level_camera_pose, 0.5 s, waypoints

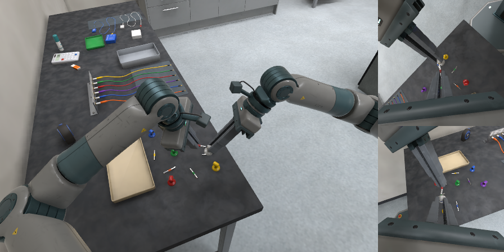R 48 557 431, -60 79 -12, 7 21 97, 13. L -11 537 430, 26 92 29, -19 34 -92, 5. Camera 682, -4 73 68, 100 5 0
R512639358440579488507521597013 L497634358526592529481534408005

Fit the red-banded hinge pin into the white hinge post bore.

R512639358440579487507521597000 L499635358526592528479534408000
